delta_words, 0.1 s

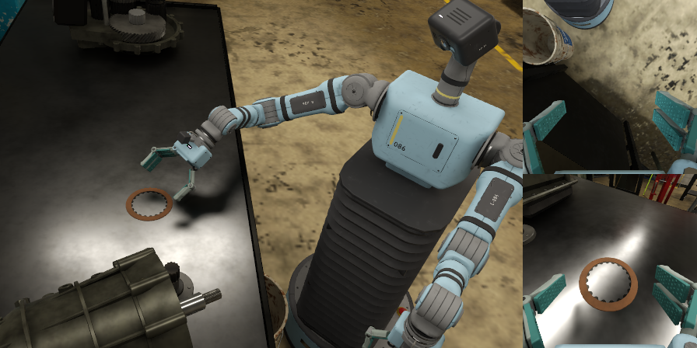R -158 824 841, -63 55 -55, -70 -9 71, 120. L 383 865 413, 0 100 0, 80 0 -61, 120. Camera 883, 8 67 74, 99 -13 0

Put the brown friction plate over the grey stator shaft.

R left 2 down 7 tipaway 0 L right 0
